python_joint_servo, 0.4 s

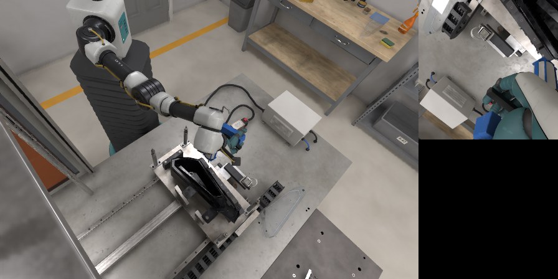R joints 78 35 37 50 -100 110, 649 -461 469, 63 75 -17, -3 -20 -98, 43, tips 14 15 125, 23 79 125, 4 69 125, -14 74 123, -28 86 109. Torso joints 465. Base. Camera 496 -915 1182, 4 51 -86, 99 12 11
arm.servo_j([1.369, 0.615, 0.650, 0.869, -1.754, 1.917])
arm.gripper.move(0.043)
arm.move_thumb(0.014, 0.015, 0.125)
arm.move_index(0.023, 0.079, 0.125)
arm.move_middle(0.004, 0.069, 0.125)
arm.move_ring(-0.014, 0.074, 0.123)
arm.move_little(-0.028, 0.086, 0.109)
torso.move(0.465)
base.move(0.000, 0.000, 0.000)

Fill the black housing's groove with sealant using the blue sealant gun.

arm.servo_j([1.219, 0.725, 0.918, 1.135, -1.903, 2.059])
arm.gripper.move(0.029)
arm.move_thumb(0.016, 0.028, 0.124)
arm.move_index(0.022, 0.074, 0.125)
arm.move_middle(0.004, 0.062, 0.123)
arm.move_ring(-0.014, 0.069, 0.123)
arm.move_little(-0.027, 0.086, 0.109)
